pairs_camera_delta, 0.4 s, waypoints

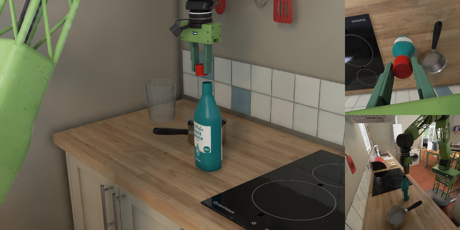R 81 -120 1357, 4 94 33, -70 -21 68, 34. Camera 626, -4 -94 -33

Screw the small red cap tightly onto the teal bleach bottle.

position x=+8 y=+5 z=+10 rotation rx=+0.0 ry=+0.3 rz=+0.1 grip=-34
